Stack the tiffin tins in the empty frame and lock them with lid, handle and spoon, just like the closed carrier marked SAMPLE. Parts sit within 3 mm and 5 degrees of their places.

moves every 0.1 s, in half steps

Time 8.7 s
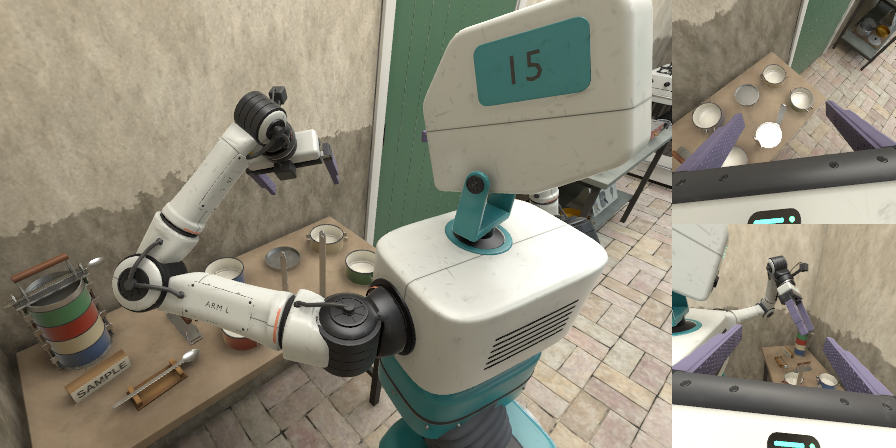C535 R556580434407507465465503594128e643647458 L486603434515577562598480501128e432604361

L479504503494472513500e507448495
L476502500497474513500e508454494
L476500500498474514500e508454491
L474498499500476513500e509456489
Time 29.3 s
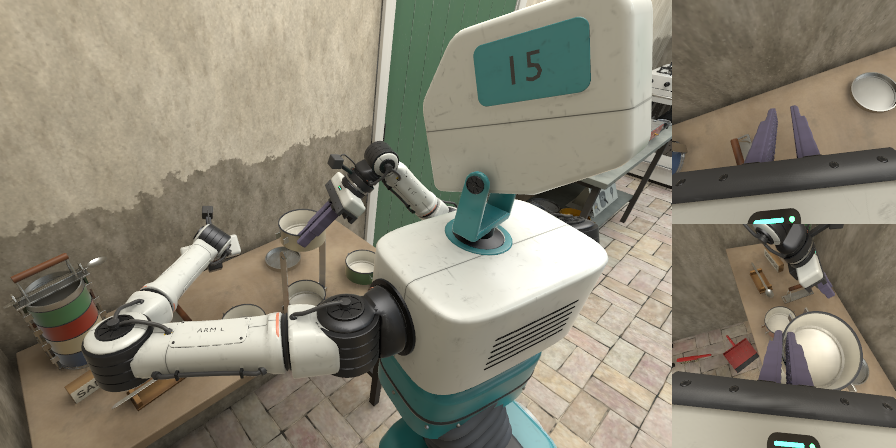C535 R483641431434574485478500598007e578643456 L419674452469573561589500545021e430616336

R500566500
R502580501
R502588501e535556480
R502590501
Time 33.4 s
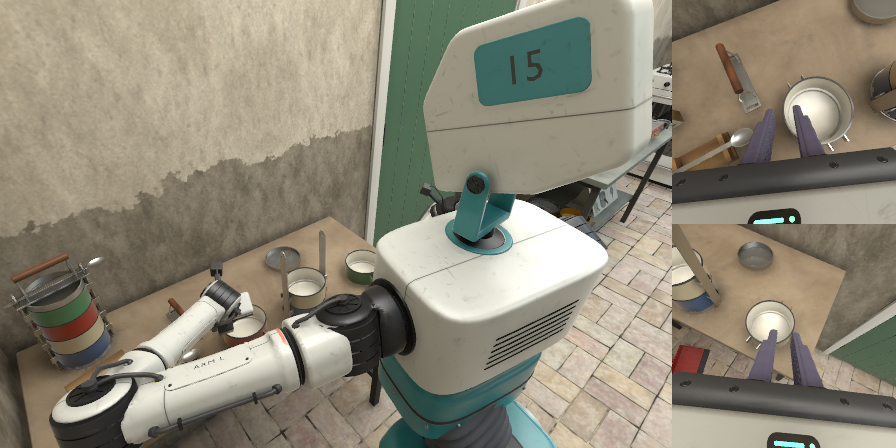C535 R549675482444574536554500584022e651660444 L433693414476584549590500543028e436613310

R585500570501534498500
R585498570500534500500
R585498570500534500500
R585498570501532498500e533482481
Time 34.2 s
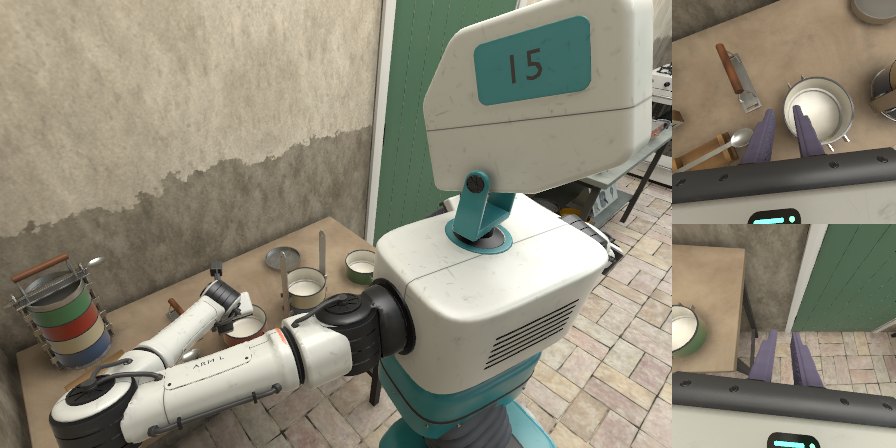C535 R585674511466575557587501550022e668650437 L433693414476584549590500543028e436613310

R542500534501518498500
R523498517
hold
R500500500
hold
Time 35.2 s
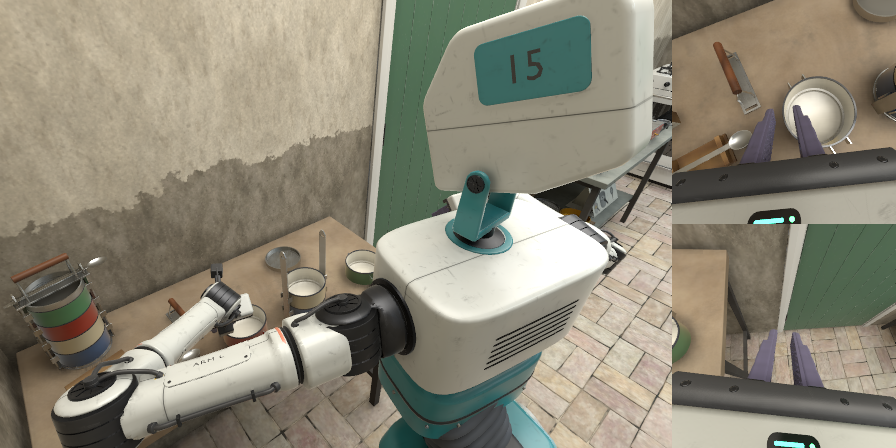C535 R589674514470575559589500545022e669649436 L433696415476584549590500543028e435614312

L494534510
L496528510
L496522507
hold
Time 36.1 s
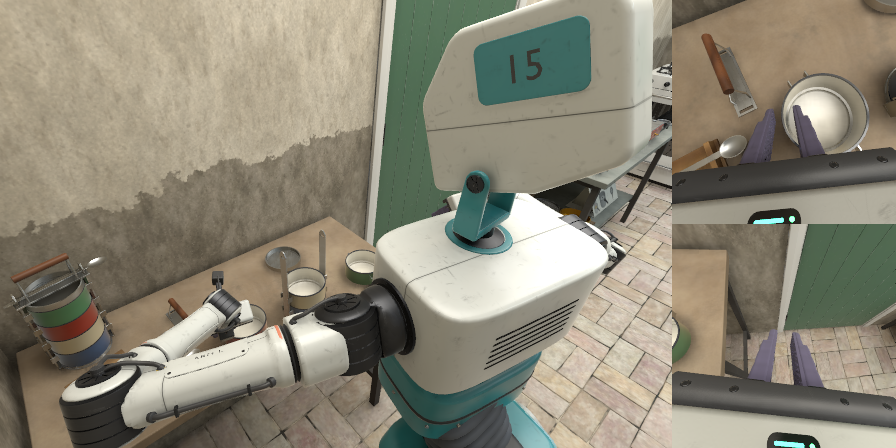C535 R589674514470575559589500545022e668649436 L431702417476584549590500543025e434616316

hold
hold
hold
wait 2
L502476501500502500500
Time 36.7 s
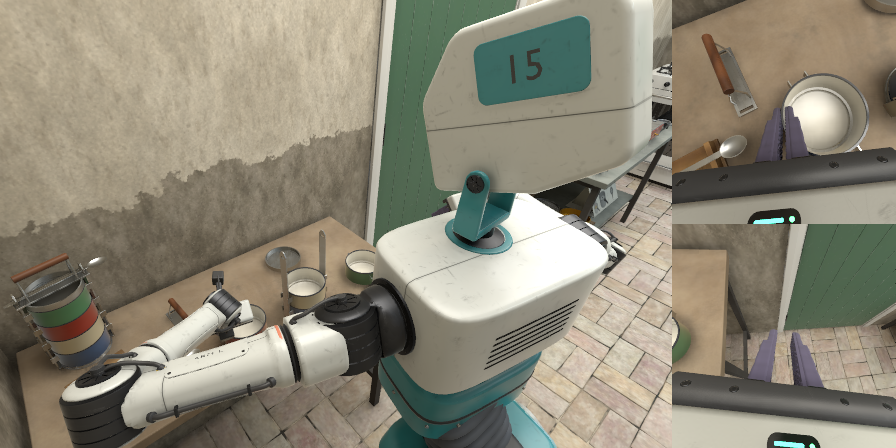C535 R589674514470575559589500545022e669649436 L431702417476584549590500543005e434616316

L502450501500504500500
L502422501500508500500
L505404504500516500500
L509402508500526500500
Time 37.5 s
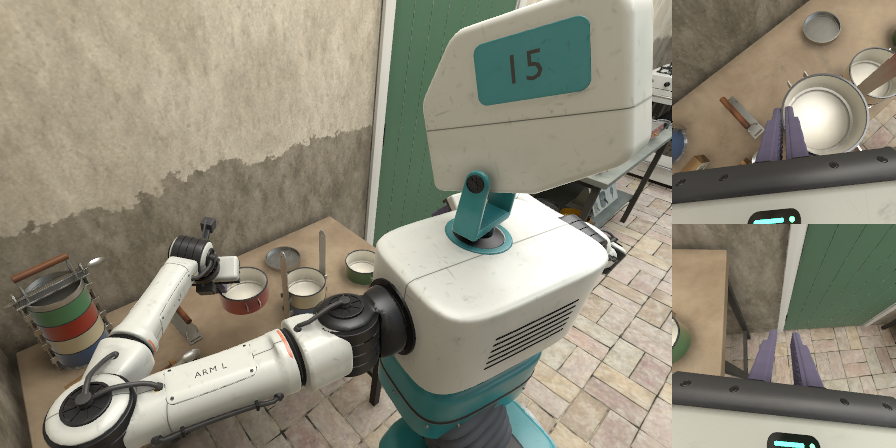C535 R589674514470575559589500545022e669649436 L436665420495584554600500508005e437611308

L516416512500536500500
L518418513500536500500
L518422513500536500500
L523428517501538498500
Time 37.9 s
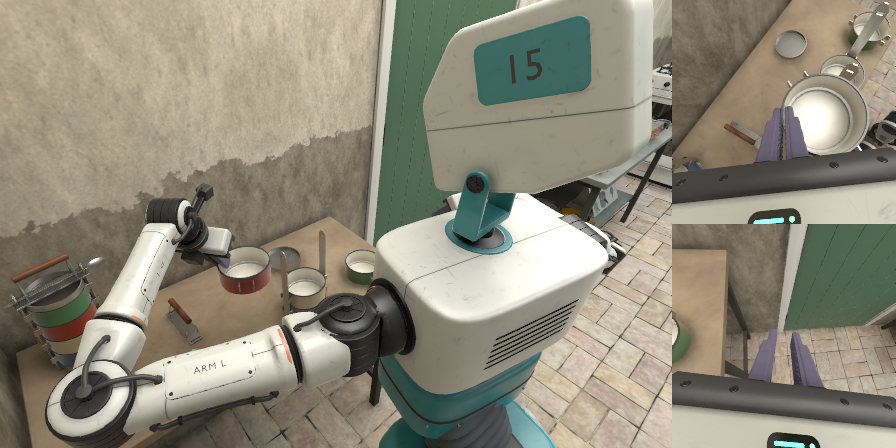C535 R589674514470575559589500545022e669649436 L439647423510584553598500480005e435610313

Re499500502 L527436521501538498500e485488545
L533448526500536500500e485482554
L536454531500534500500
L542468534500536500500
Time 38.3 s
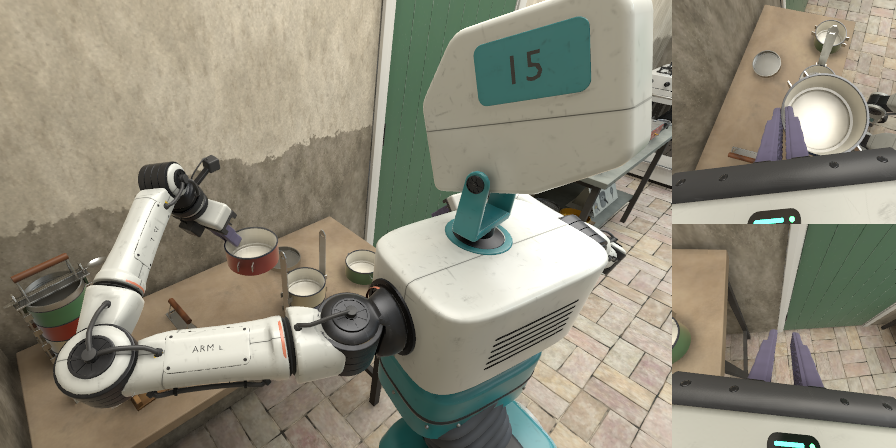C535 R589674514470575559589500545022e668650436 L447636429525584548589500454005e431607324

L544476538500536500500
L550486543500536500500
L556494548500536500500
L561502552500536500500
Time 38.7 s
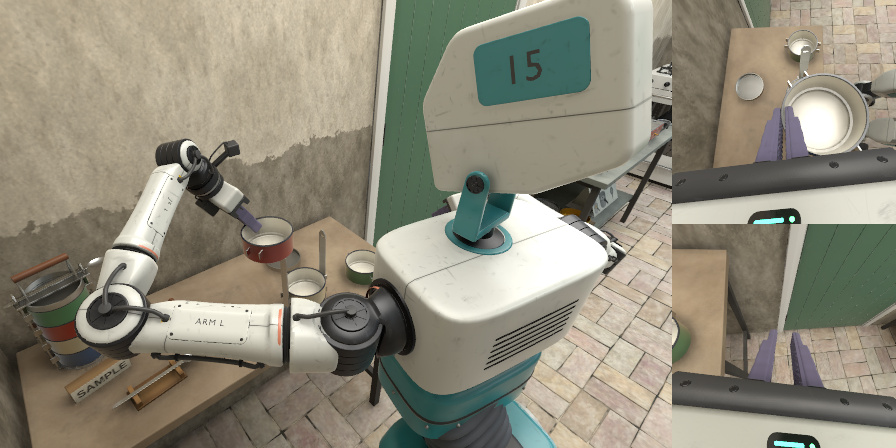C535 R589674514470575559589500545022e668649436 L458634438537584539573500431005e430605340

L564508555501534498500
L562512556501534498500
L562512556500536500500e516494585
L562512554500534500500e522492588
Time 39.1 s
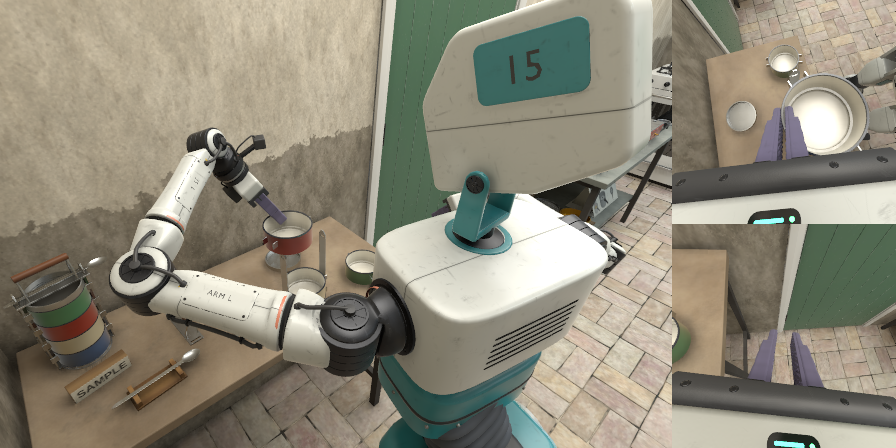C535 R589674514470575559589500545022e668649436 L472636451547584527551499414005e432604359

L558510550502532501500e526496583
R500500500 L545510539503526500500e523500565
L530506529501518498500
L515504513
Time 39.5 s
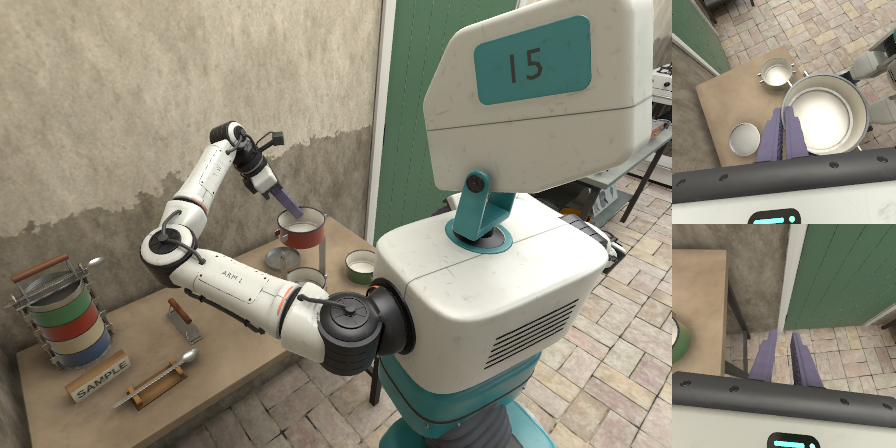C535 R589674514470575559589500545022e668649436 L481638459551584519535500406005e437604374

L505500504500502500500
hold
hold
L500520500
L501544498
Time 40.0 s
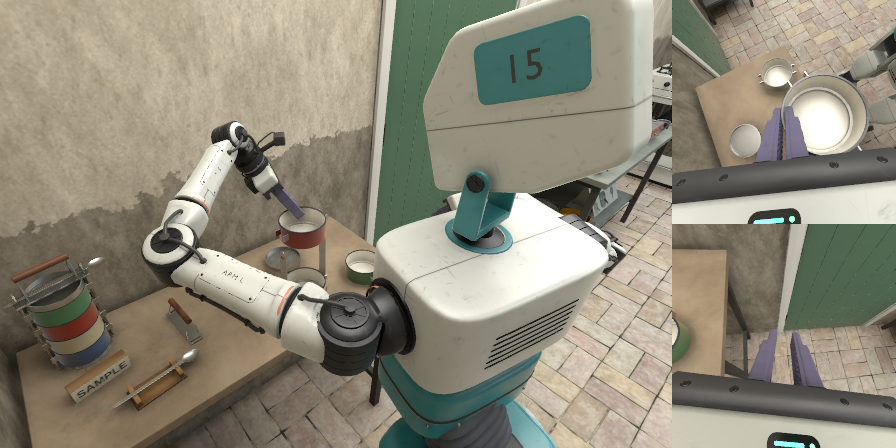C535 R589674514470575559589500545022e668649436 L481638459551584520535500406005e437604374

L500566497
L498578499
L500584500
L500584500
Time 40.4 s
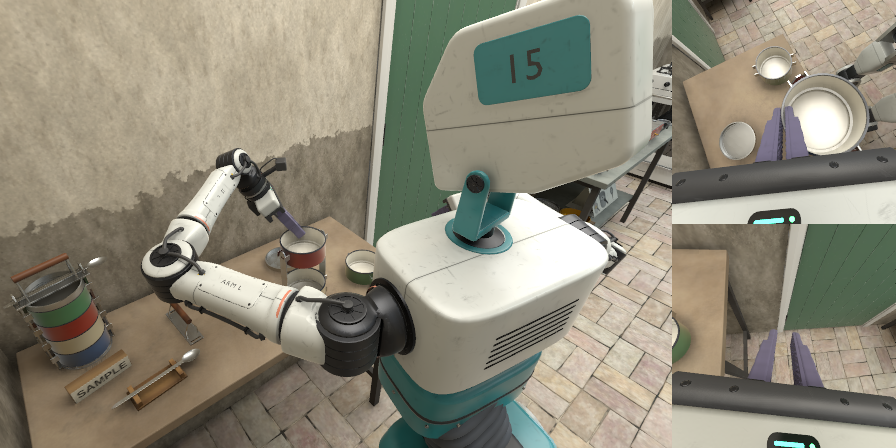C535 R589674514470575559589500545022e669649436 L481656459551584519535500406005e436612372

L500582500
L500578500
L500560500
L498542499
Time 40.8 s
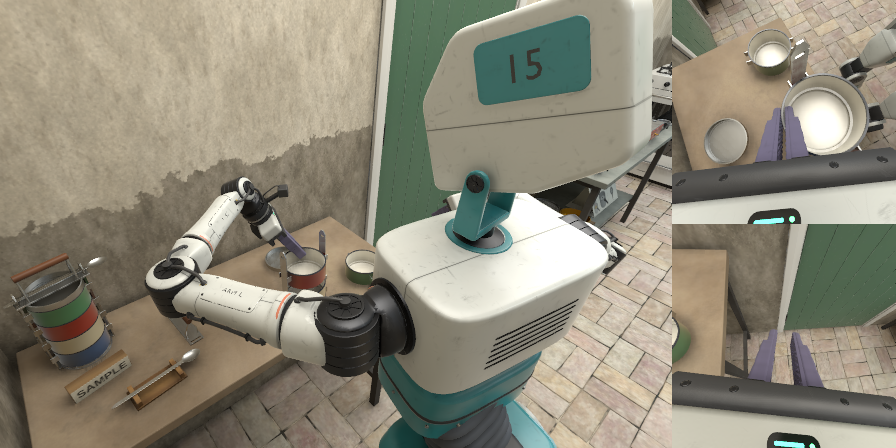C535 R589674514470575559589500545022e669649436 L481672459551584519535500406005e436619371

L498528499
L500522500
hold
hold
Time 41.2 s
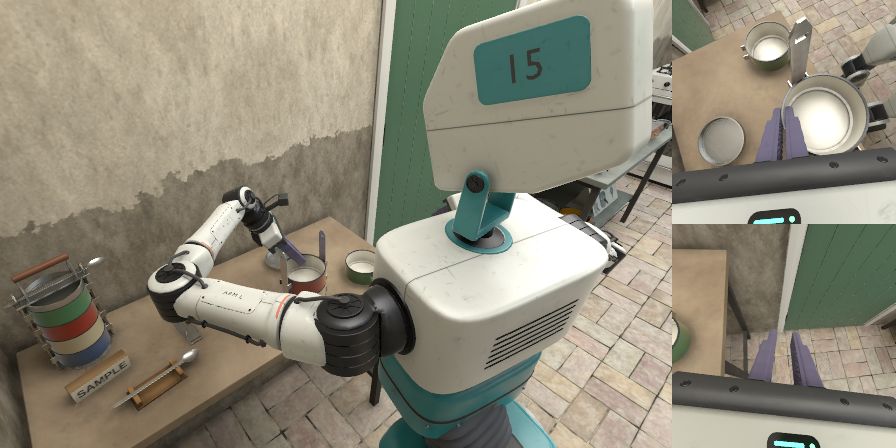C535 R589674514470575559589500545022e669649436 L481677459551584520535500406005e436621371

hold
L500500500
L500500500500500500517
hold
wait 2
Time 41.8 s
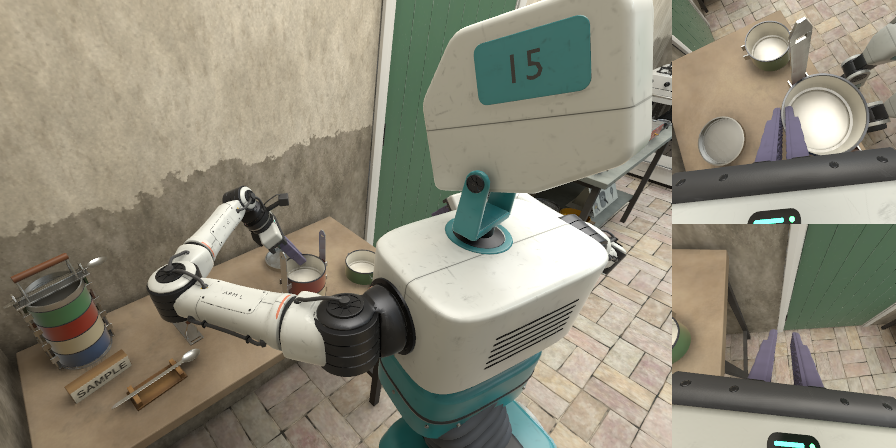C535 R589674514470575559589500545022e669649436 L481677459551584520535501406006e436621371

hold
hold
hold
hold
L488482495500498500500e493484486
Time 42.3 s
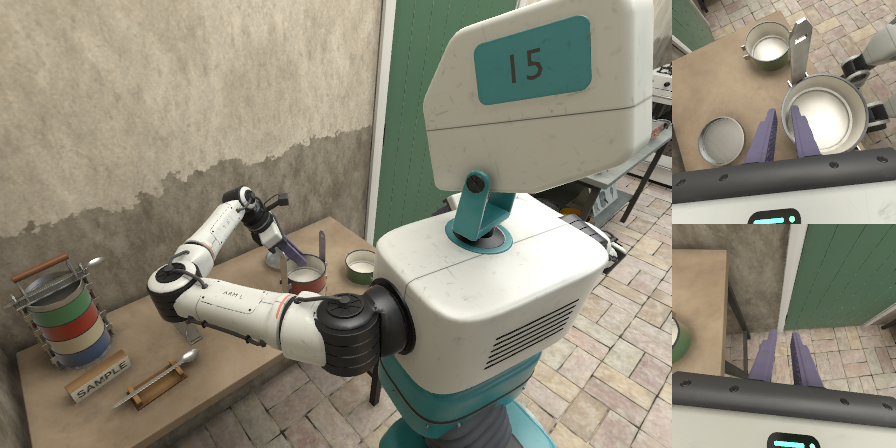C535 R589674514470575559589500545022e668649436 L481677459551584520535500406022e436621371

L475458492500496500500
L471434494501488498500
L479422500501482498500
L503430515501474498500
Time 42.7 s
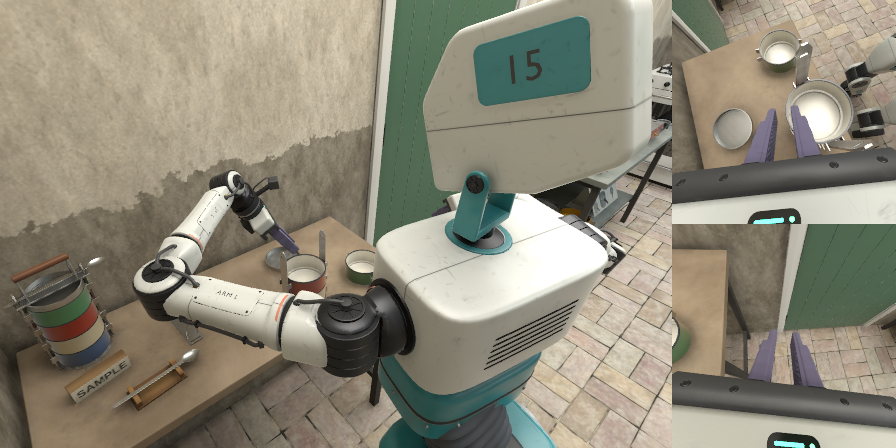C535 R589674514470575559589500545022e669649436 L476662458549583526545501411022e434615367

L531448532500468497503
L547460541500464497500
L550464543501464498500
L550466543503464497500
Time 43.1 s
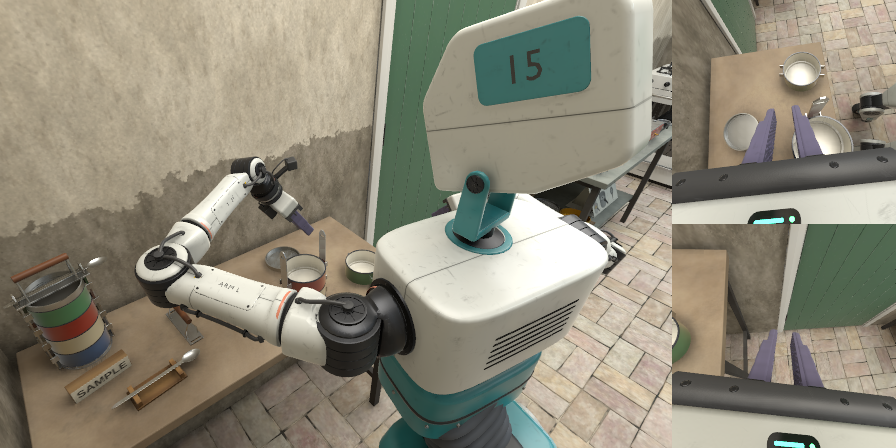C535 R589674514470575559589500545022e668649436 L486654467542582539567501426025e435611369

L550468540503464497500
L550474537501464498500
L547480535501464498500
L540490530504462498500
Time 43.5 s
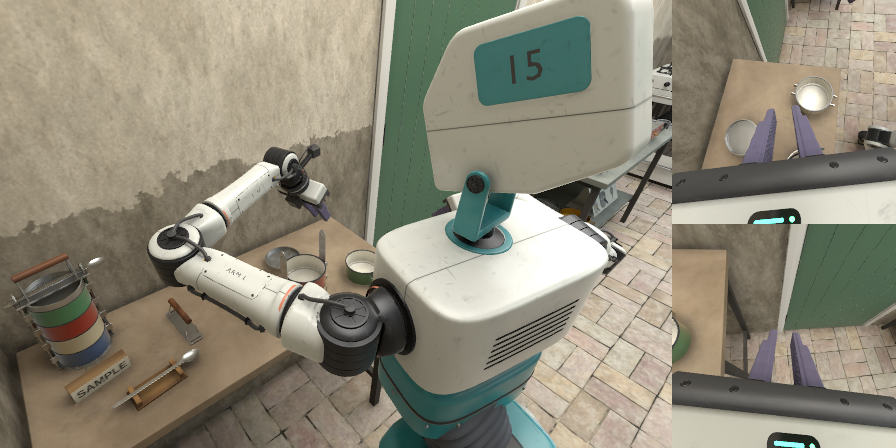C535 R589674514470575559589500545022e668649436 L496649475530581549585500447025e438605376

L539496526504462498500e517470526
L538504520501464498500e521476531
L535512514501464498503e522484532
L532522509504464498500
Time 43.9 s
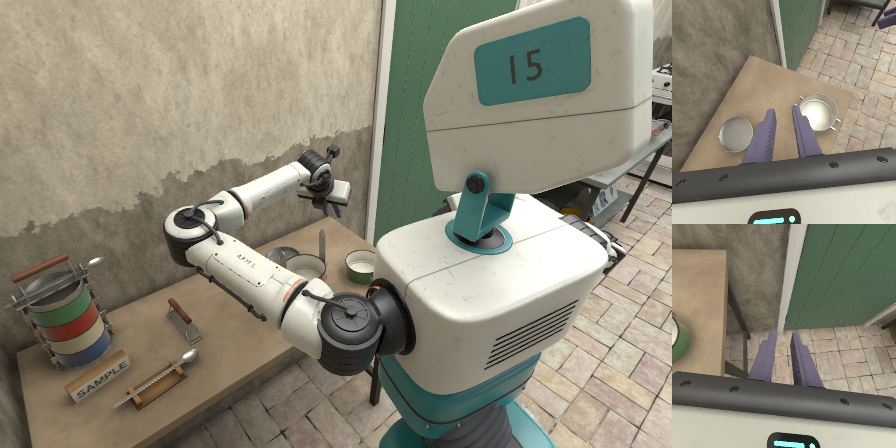C535 R589674514470575559589500545022e668649436 L504650479516580558596501472025e442601383

L529528506504464498500
L527538502501462498500
L524546497501462498500
L523552491503464500500
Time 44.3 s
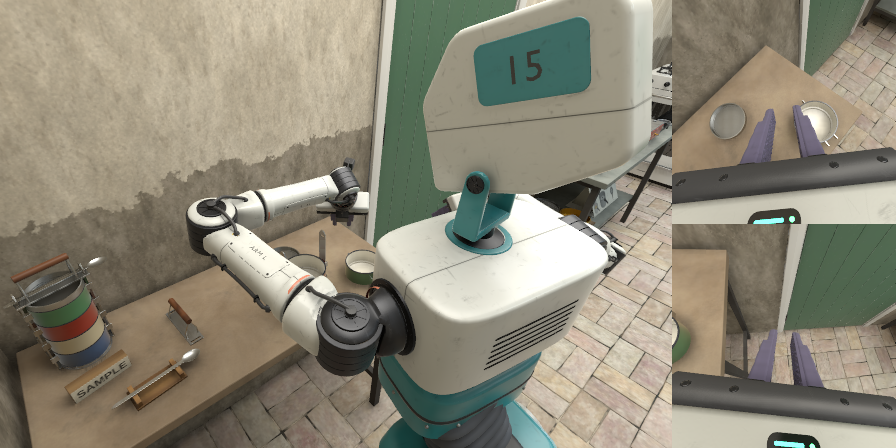C535 R589674514470575559589500545022e668650436 L509659479500579561600500499028e448601391

L522560487503464500500
L519564484503464500500
L517566483503464500500
L517566483503464500500e550534543
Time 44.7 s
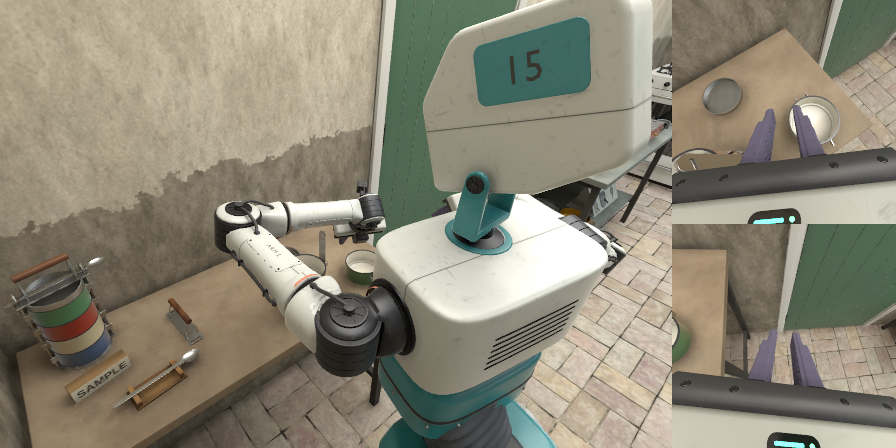C535 R589674514470575559589500545022e668650436 L514673475484578561596500526028e457608400

Re500498500 L517568483503464500500e556536543
L516570485502466501500
L511568491502470501500
L502558501502482501500
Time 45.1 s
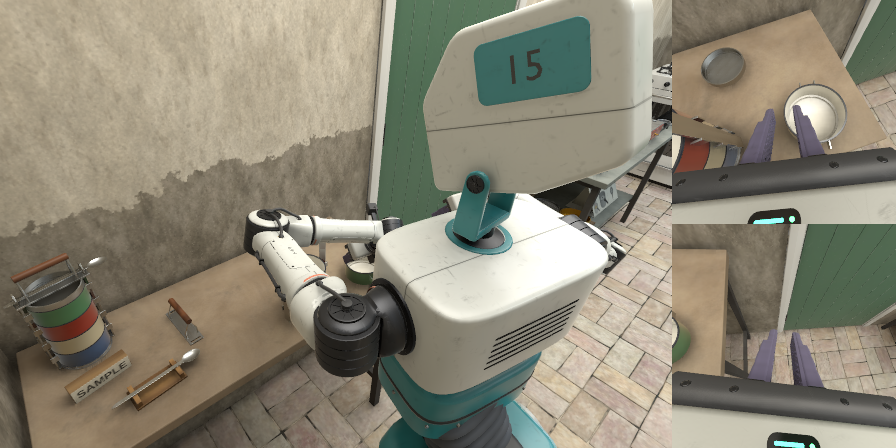C535 R589674514470575559589500545022e669649436 L516688473469577556588500548028e468617408

L495546509500492500500
L496526507
hold
hold
hold
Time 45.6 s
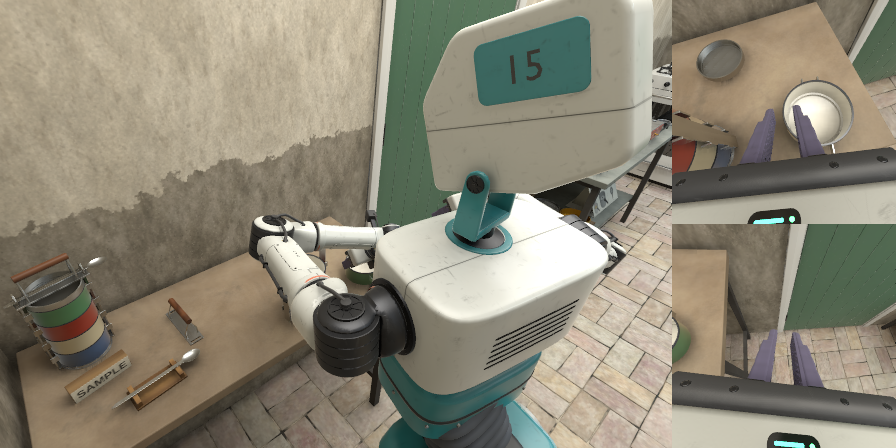C535 R589674514470575559589500545022e669649436 L516692474468577556587500550028e470621409

L498514506
L494528510
L493534515500502500500
L493532515
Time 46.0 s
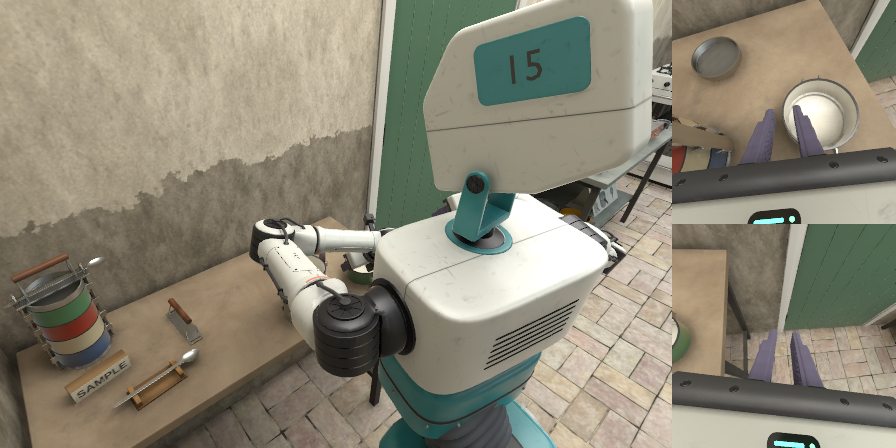C535 R589674514470575559589500545022e669649436 L515697476468577556587500549028e471624409

L494528510
L496522507
L496512505
hold
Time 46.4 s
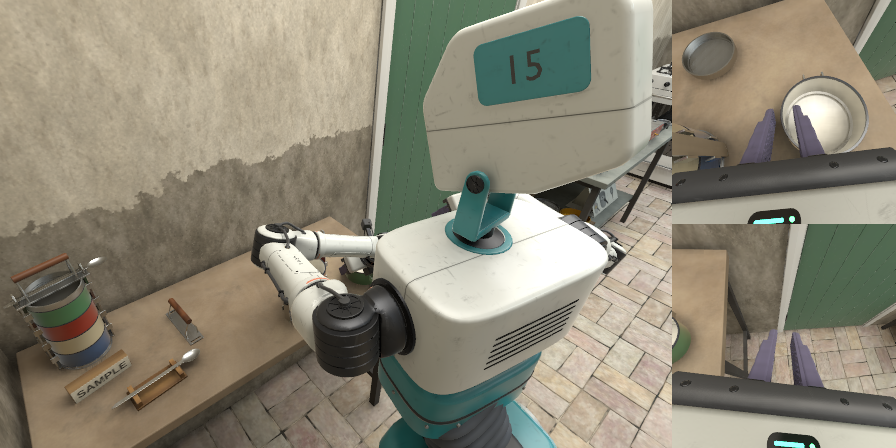C535 R589674514470575559589500545022e669649436 L514702478469577556587500549028e471626409

hold
L500500500500500500472
hold
hold
hold
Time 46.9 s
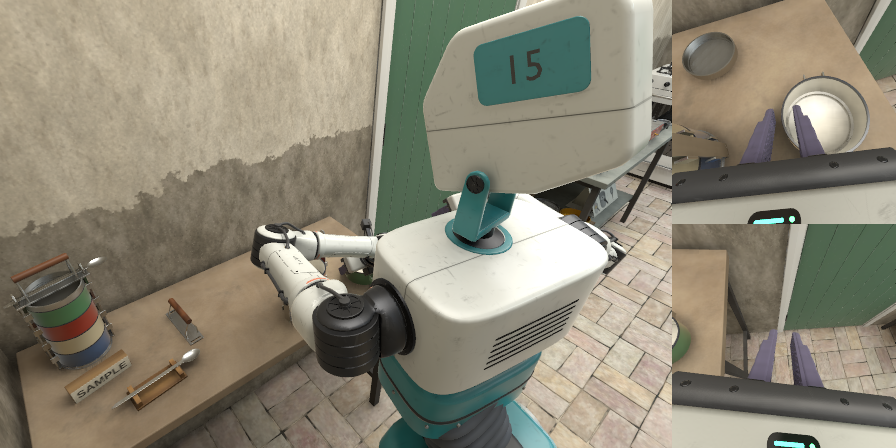C535 R589674514470575559589500545022e669649436 L514702478469577556587500549028e471626408

hold
hold
hold
hold
L502476501
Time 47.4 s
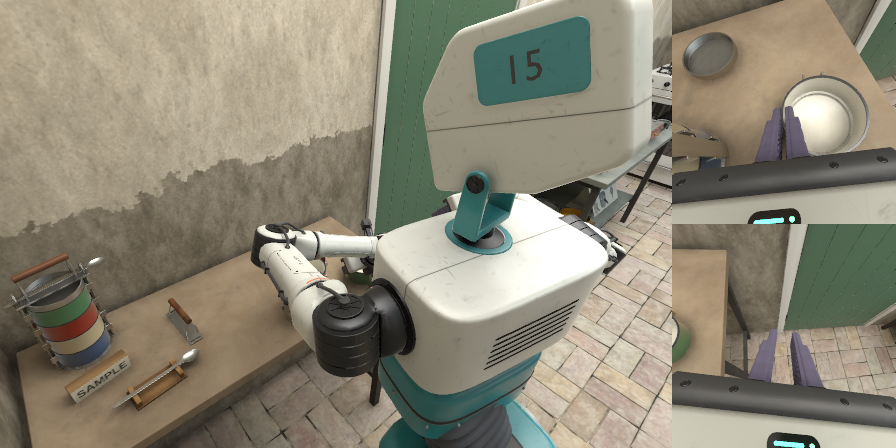C535 R589674514470575559589500545022e669649436 L514702478468577556587500549006e471626409

L502450501500502500500
L500426497500508500500e476450495
L498410493501514498500e464436487
L493402486500522500500
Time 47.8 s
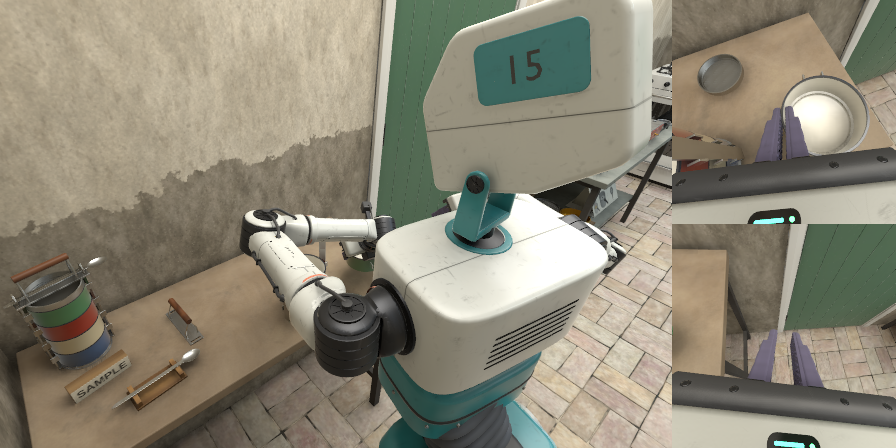C535 R589674514470575559589500545022e669649436 L513685477473577559591500542006e467617407

L491406479500530500500
L491410477500534500500
L491412474500534500500
L491412474500536500500
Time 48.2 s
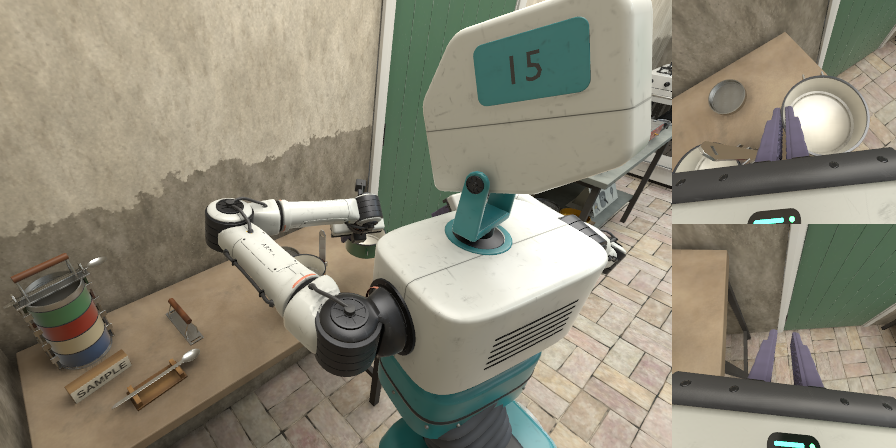C535 R589674514470575559589500545022e669649436 L512665471489577563599500517006e454605397

L491412474500536500500e446454435
L488414474500534500500e453456433
L488418474500534500500e457464431
L484426476500536500500e459480431
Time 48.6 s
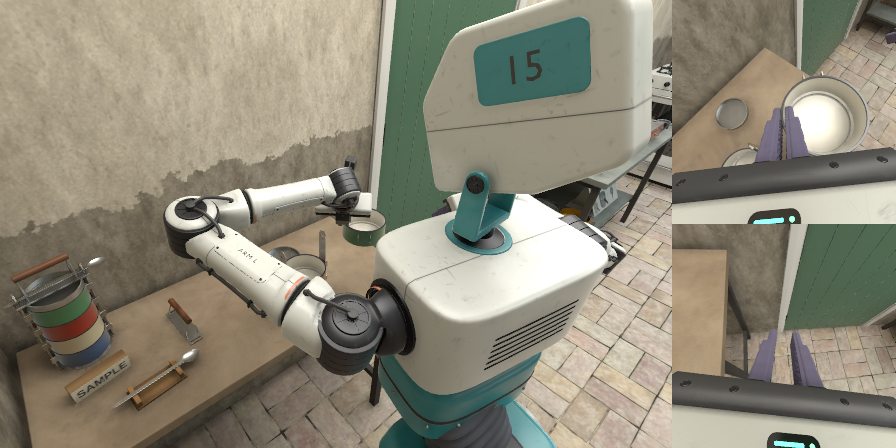C535 R589674514470575559589500545022e669649436 L509647466506577564600501490006e443596383

L477434478500536500500e462488430
L467446480500536497500
L462456480500534497500
L455468482500534500500
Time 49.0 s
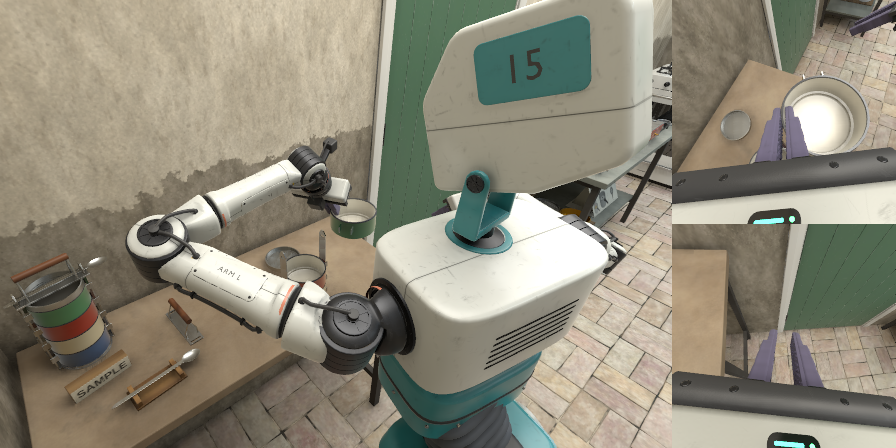C535 R589674514470575559589500545022e669649436 L502636461523576560593500464006e436595368

L446480485502536501500
L437494488500536500500
L428506488500536500500
L426514491500534500500
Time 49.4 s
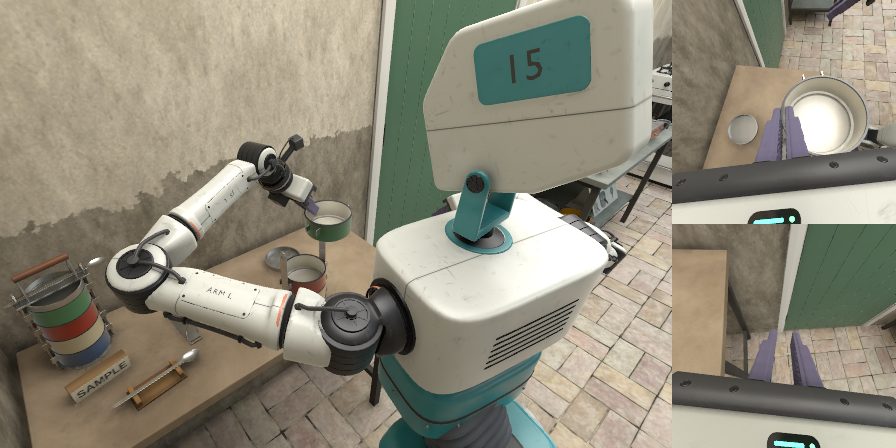C535 R589674514470575559589500545022e669649436 L487635458539576552580500440006e432601358

L427516493502532501500
L443516493500526503500
L461512496499518502500
L480506499
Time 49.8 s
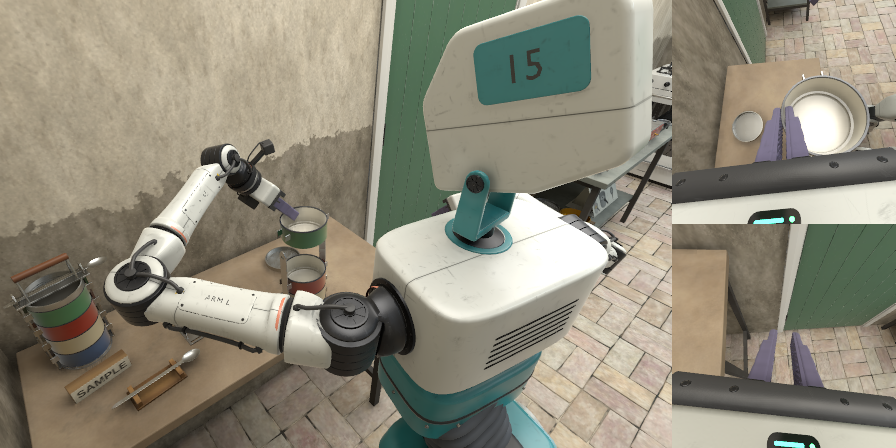C535 R589674514470575559589500545022e669649436 L476638457547577544569500428006e431606356

L494500500500502500500
L500498500
hold
L500504500
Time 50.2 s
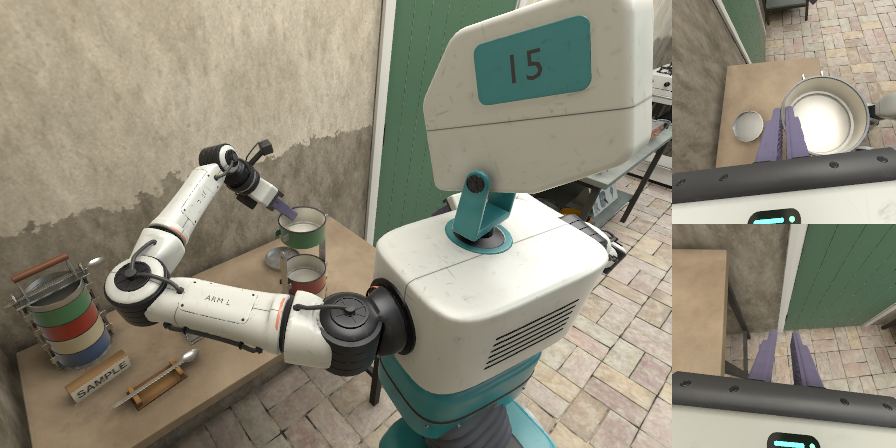C535 R589674514470575559589500545022e669649436 L476638457547576544569500428006e431606356

L500520500
L501538498502500501500
L501558498
L500572500e498518487
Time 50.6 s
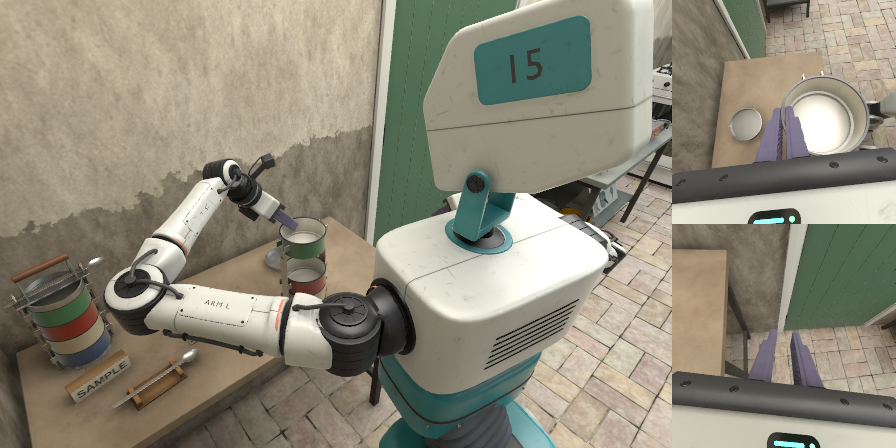C535 R589674514470575559589500545022e669649436 L476645457546577545569501428006e430609354

L500576500
L500570500
L500554500
L498536499
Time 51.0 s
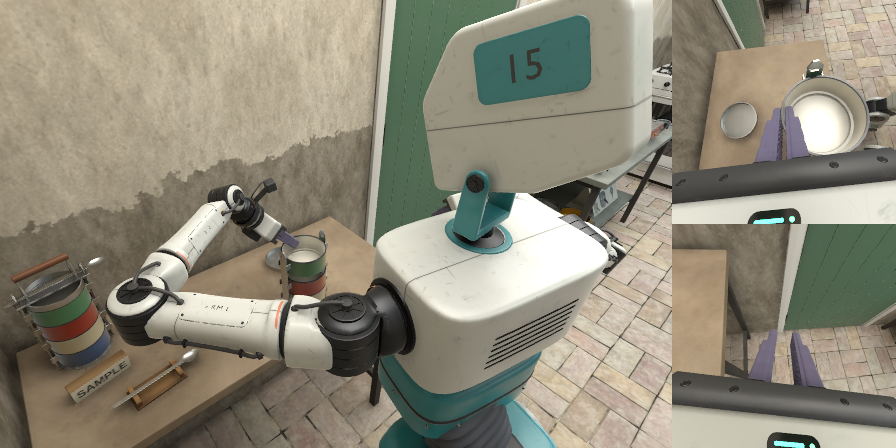C535 R589674514470575559589500545022e669649436 L476661457546576545569501427006e430613353

L498526499
L500520500
L500510500
hold
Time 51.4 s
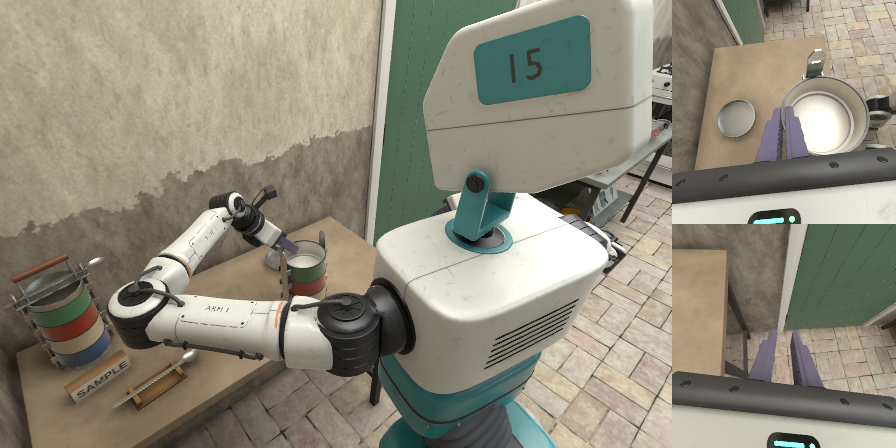C535 R589674514470575559589500545022e669649436 L476665457546576545569501427006e430615353

hold
L500500500500500500516
hold
hold
hold
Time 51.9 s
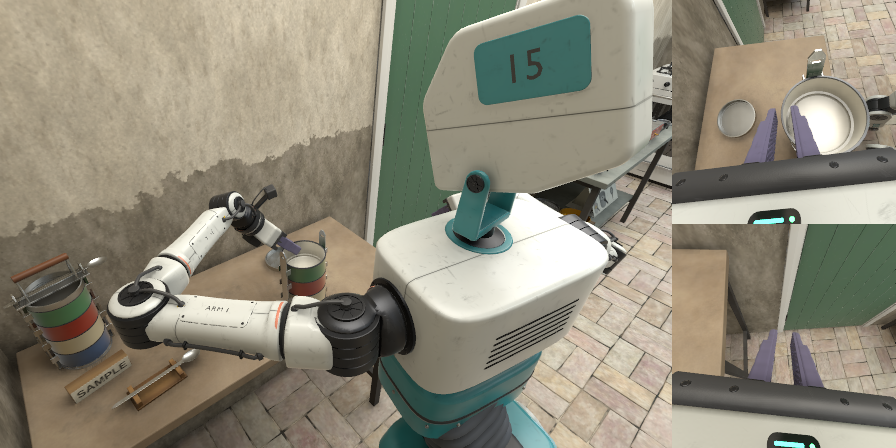C535 R589674514470575559589500545022e669649436 L476665457546576545569501427022e430615353

hold
hold
L491482489
L477462478500498500500
L461440474500494500500
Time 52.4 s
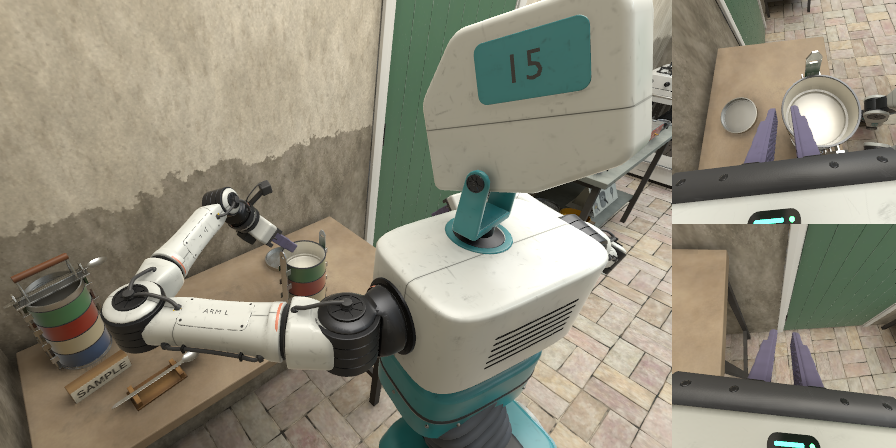C535 R589674514470575559589500545022e669649436 L473659454546576546570501428022e430614350

L452436482500490500500
L452472522501482498500
L456520563501476498500
L462556578500472497500
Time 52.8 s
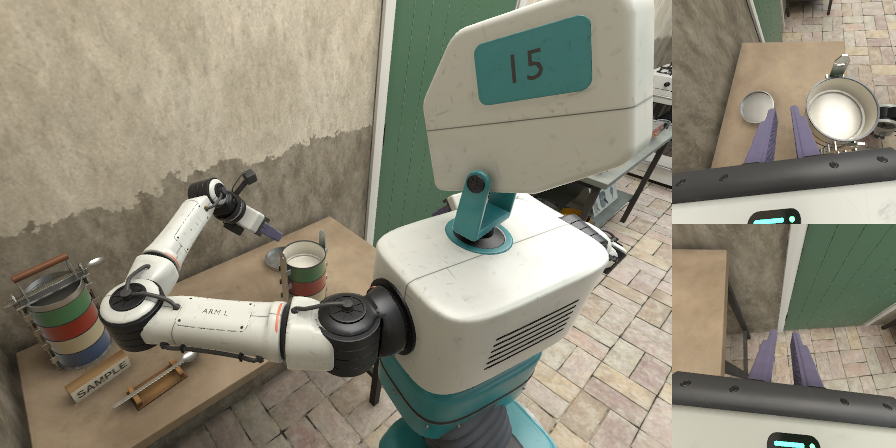C535 R589674514470575559589500545022e669649436 L463657461539576552579501439022e430612350

L465570578501470498500e506512542
L466576573503470500500e509518542
L467576572503470500500e512526545
L467580569503472500500e515530547
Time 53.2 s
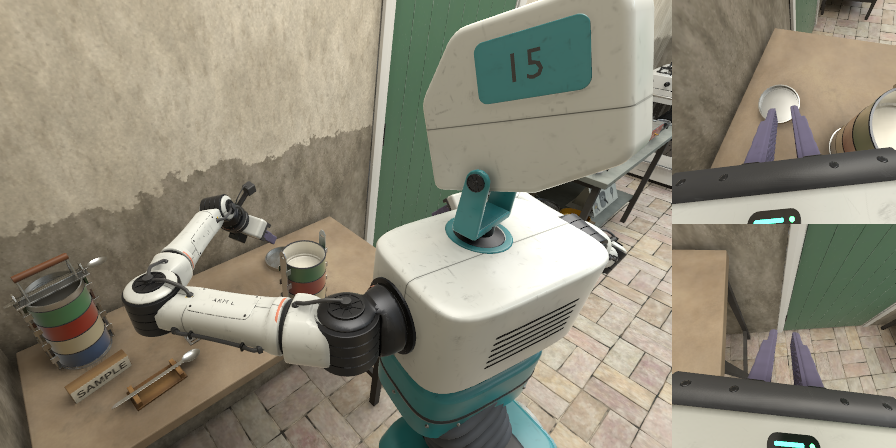C535 R589673514470575559589500545022e669649436 L456671475530575559590500456022e432617360

L465582571503472500500e518528550
L465580571503470500500
L468578568504472501500
L477572560504478501500
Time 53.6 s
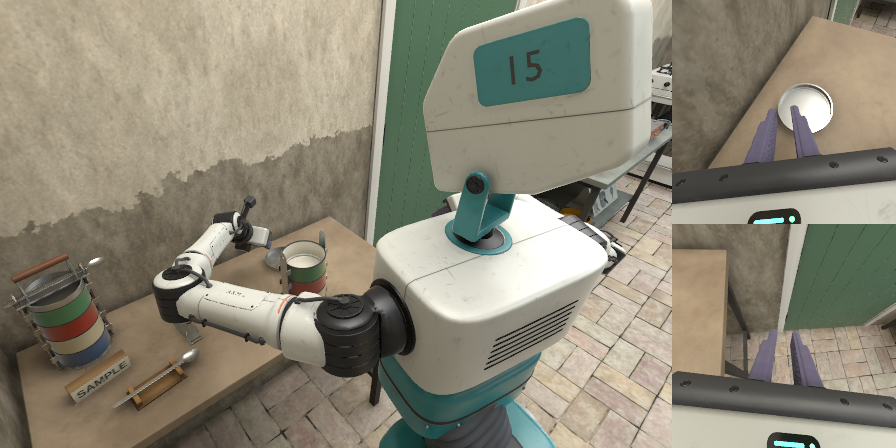C535 R589674514470575559589500545022e669649436 L448690491516574566597500476022e437623372

L487568549503484500500
L496558536
L500544524
L501524514
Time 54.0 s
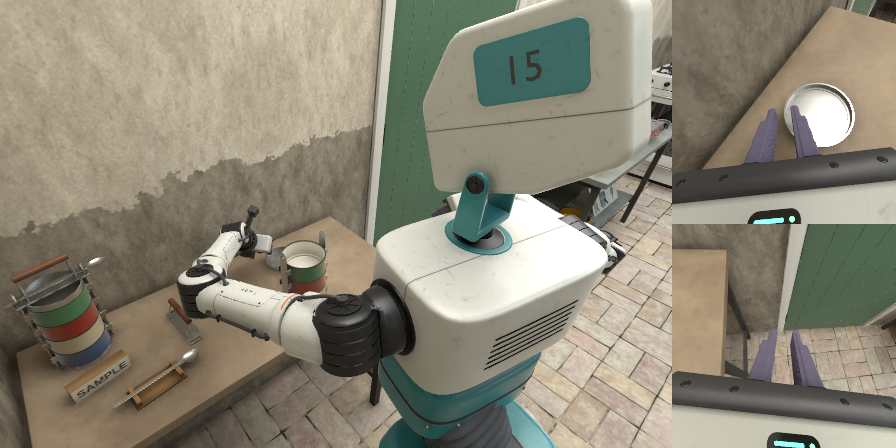C535 R589674514470575559589500545022e669649436 L448701498513573567598499481022e443630380

hold
hold
hold
L502510504
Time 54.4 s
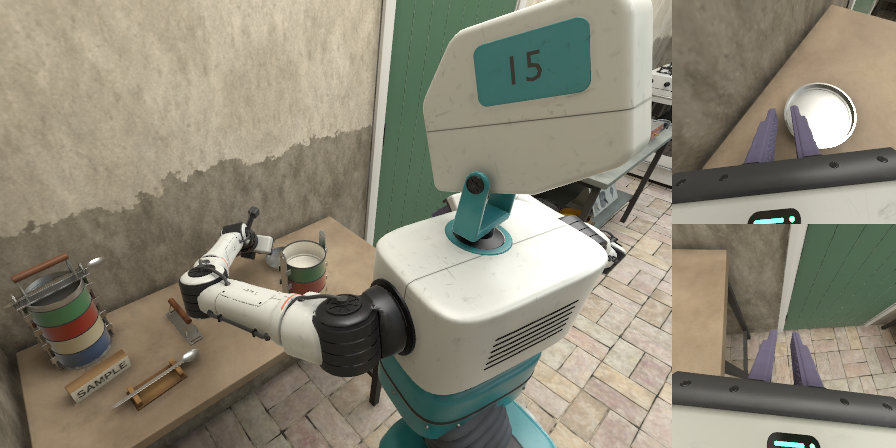C535 R589674514470575559589500545022e669649436 L447701499513573567598500481022e443631381

L504520511
L504524511
L502520510
L500512506
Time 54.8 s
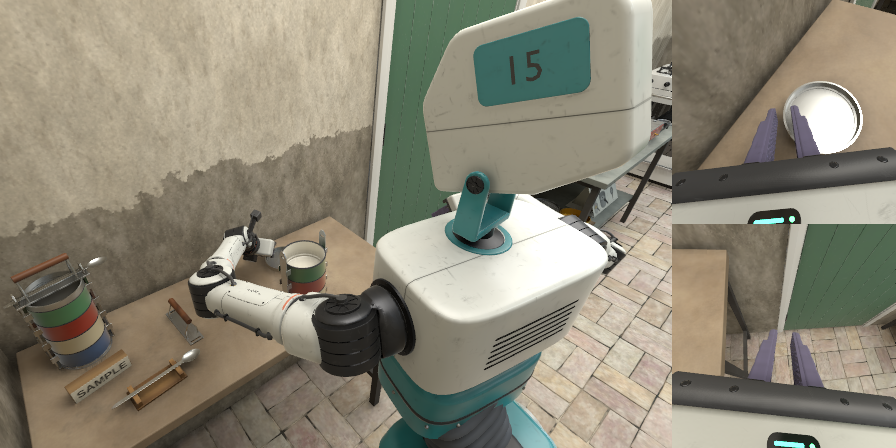C535 R589674514470575559589500545022e669649436 L448706501513573567598500481022e446634384

hold
hold
L500500500500500500478
hold
hold
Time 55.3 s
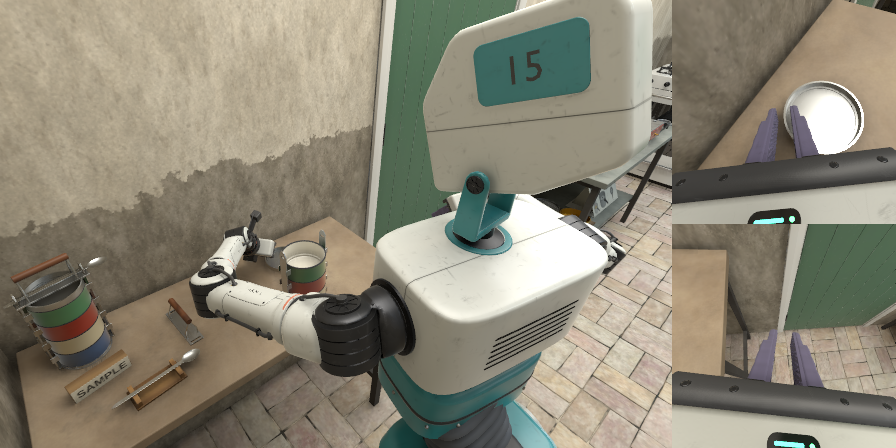C535 R589674514470575559589500545022e669649436 L448706501513573567598500481009e446634384

hold
hold
hold
L500476500
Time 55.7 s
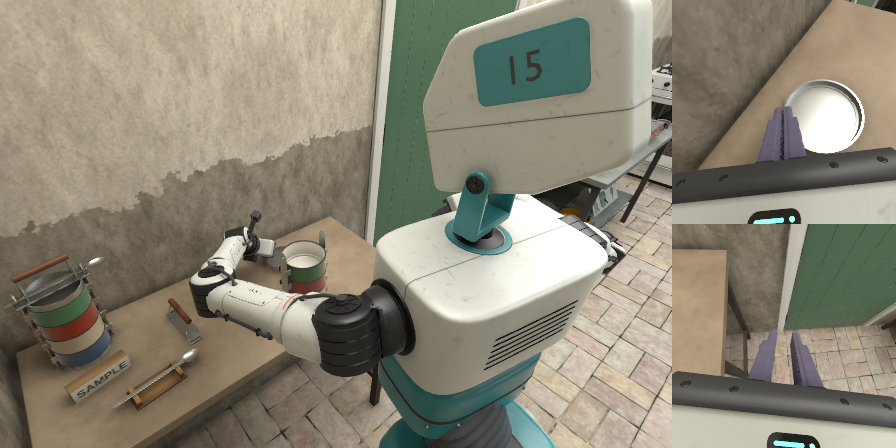C535 R589674514470575559589500545022e669649436 L448706501513573567598500481002e446634384

L500450500
L500426494
L498412487
L497404476500502500500
